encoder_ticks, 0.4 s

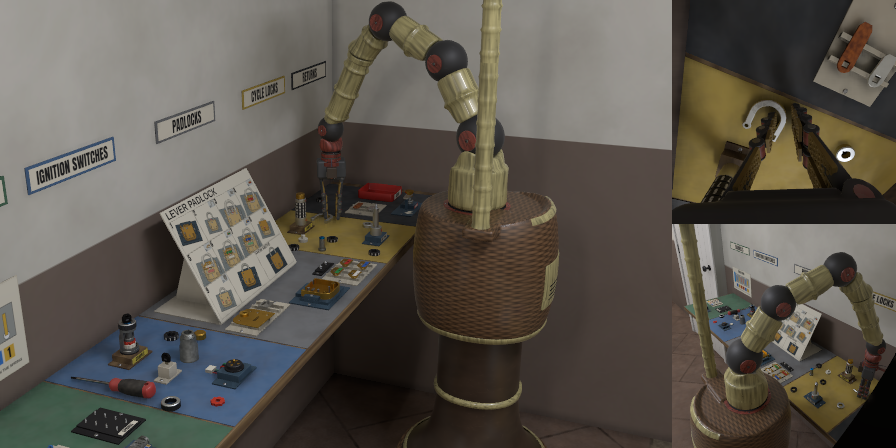R joints 20 33 23 96 0 28 -137, 560 -190 23, -1 0 -100, -89 -45 0, 24. Torso joints 256. Base. Camera -496 2131 892, 39 -86 -34, -91 -41 0
2274,2419,2307,3145,2052,2371,491,24,256,0,0,2048

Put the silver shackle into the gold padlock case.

2274,2421,2306,3143,2052,2373,491,6,256,0,0,2048
